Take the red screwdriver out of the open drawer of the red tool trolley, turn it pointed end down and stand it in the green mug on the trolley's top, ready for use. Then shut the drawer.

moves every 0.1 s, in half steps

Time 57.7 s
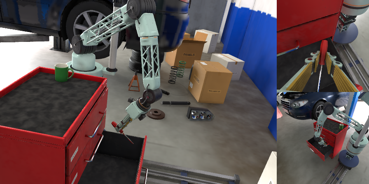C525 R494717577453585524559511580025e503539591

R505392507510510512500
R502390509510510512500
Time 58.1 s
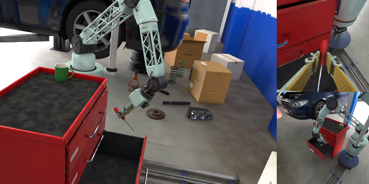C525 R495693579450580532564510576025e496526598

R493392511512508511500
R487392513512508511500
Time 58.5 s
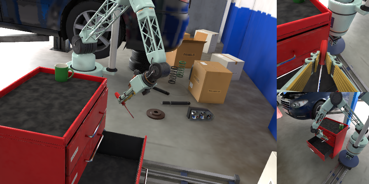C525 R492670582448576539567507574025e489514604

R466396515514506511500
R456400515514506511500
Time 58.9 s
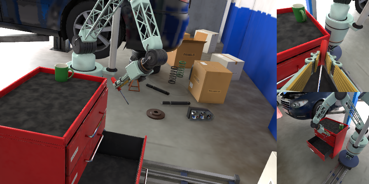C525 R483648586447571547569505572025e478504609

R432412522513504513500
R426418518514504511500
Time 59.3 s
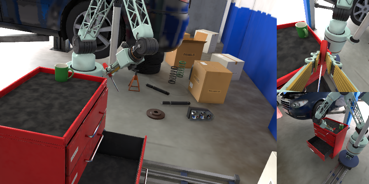C525 R467631591446565554571502570025e466495615

R417428523511502513500
R413434522511502513500
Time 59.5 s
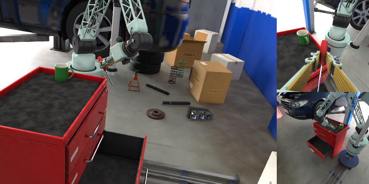C525 R460625593445562556572502569025e460491618

R409438521511502513500
R407442522513502513500
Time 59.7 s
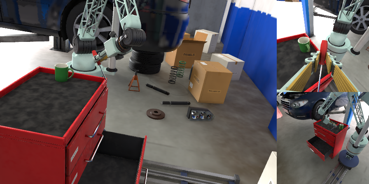C525 R448617597444558560573501568025e454487620

R405446524513502513500
R403450523513502515500
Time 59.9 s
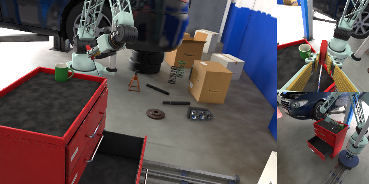C525 R438611600444553563575500567025e448485622

R399452522513502515500
R399458522513500515500
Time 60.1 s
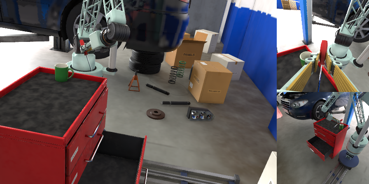C525 R428606602443549567576499565025e443483623

R396462526513500515500
R396468526513500515500
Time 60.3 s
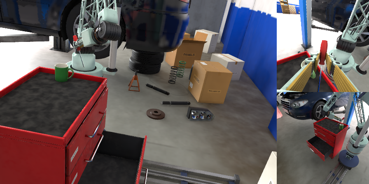C525 R417602606443543570577499564025e438481624

R394472526513500515500
R396478524513500515500
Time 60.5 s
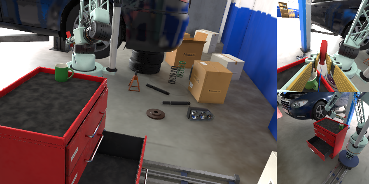C525 R405600609442538572578499562025e432480624

R401486523513500513500
R414494520511498513500
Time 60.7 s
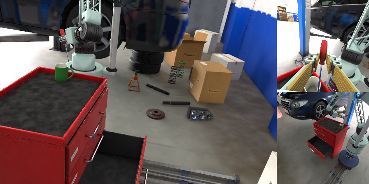C525 R395599612443532575579499561025e428480622

R431500515510496512500
R455502508506496510500
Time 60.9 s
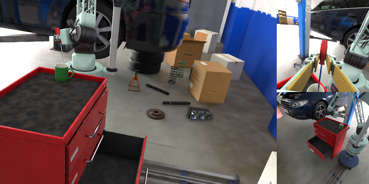C525 R389599613442528576579499561025e425481620

R479502502
hold
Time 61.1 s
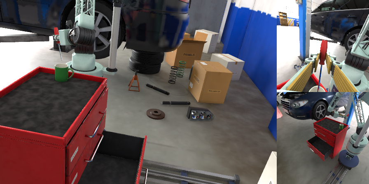C525 R387599614441527576579500561025e424482619

hold
hold
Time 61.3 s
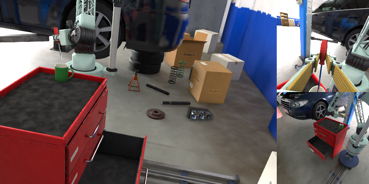C525 R387599613440527575578500562025e425482619

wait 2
R498500498
hold
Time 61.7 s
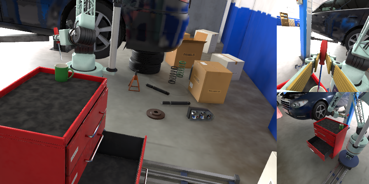C525 R387599613440527576578500562025e425482619

hold
hold
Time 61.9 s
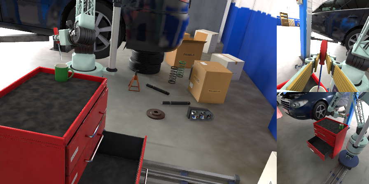C525 R387599613440527576579500562025e425482619

R500520500
R500542498
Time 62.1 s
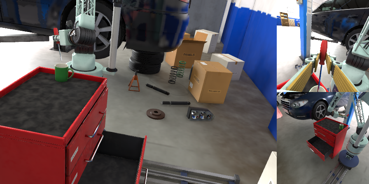C525 R387601613440527575578500562025e425482618

R504558493
R506564491
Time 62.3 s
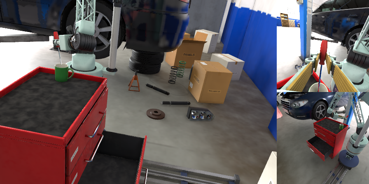C525 R388607613440525576578500562025e426486611

R508566490
R511566488
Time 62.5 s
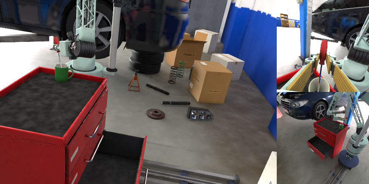C525 R388614612440525576578500562025e428491604

R511558488
R508548490
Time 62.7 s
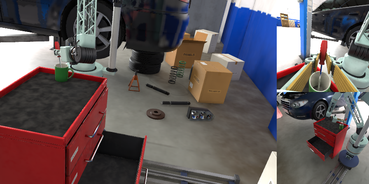C525 R390621610440525576578500562025e430495599

R506536491
R504528493
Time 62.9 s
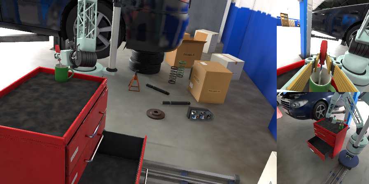C525 R390624609440525576578500562025e431497596

R504522493498500498500
R505518495
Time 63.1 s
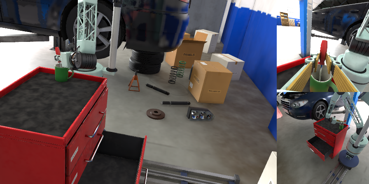C525 R391628608440526576578500562025e431499594

R503512497
hold
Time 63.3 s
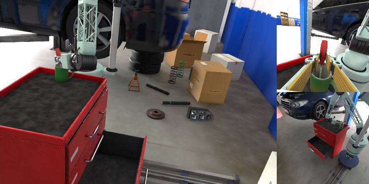C525 R391629608440526576578500562025e432500593

hold
R500500500500500500500
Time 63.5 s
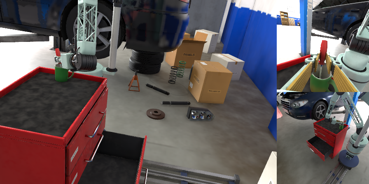C525 R391629608440527576578500562025e431499593

hold
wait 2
R500500500502500500527
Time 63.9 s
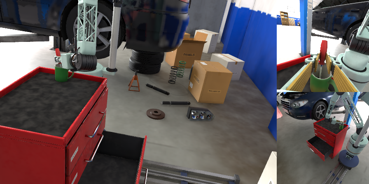C525 R391629608440527576578500562025e431499593

hold
hold
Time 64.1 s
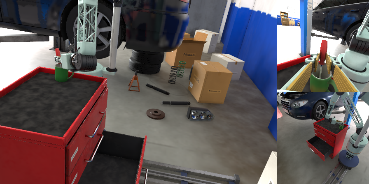C525 R391629608440526576578500562027e431500592

hold
hold
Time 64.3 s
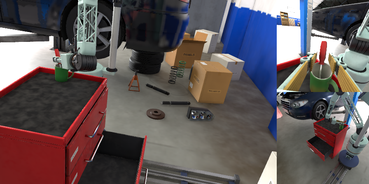C525 R391629608440526576578500562052e431500592

hold
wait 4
R502500500498500500500
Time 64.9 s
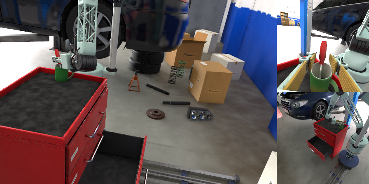C525 R391629608440526576578500562052e432500592

hold
hold
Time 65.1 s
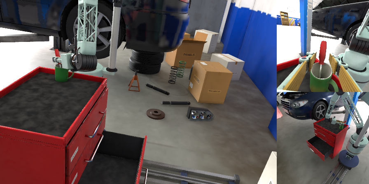C525 R391629608440527575578500562052e432499593

R500500500
hold
hold
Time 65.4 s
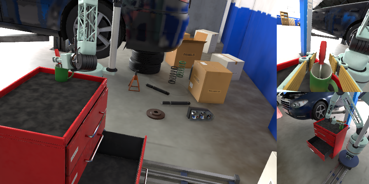C525 R391629608440527575578500562052e432499593

R512492484
R528482465
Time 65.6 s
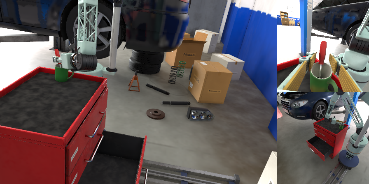C525 R392629607440527576578500562052e432499593

R551476448
R568476441500498500500
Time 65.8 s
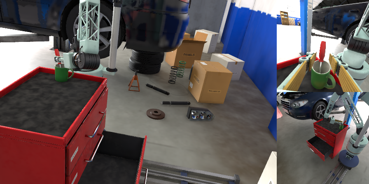C525 R396627603440527575578500562052e434499594

R585482439502494500500
R593490443502494500460
